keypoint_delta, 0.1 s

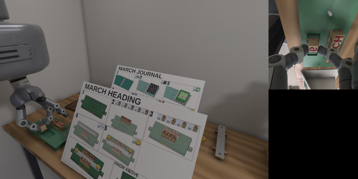R -393 406 510, 25 97 -8, 52 -6 85, 17, tips 0 -21 175, 30 103 173, 0 19 177, -30 95 177. Base. Camera 1265, 1 42 91, 100 -2 0

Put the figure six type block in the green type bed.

R494502505507500512491502486t500509497i500505497m500486495 B500500500
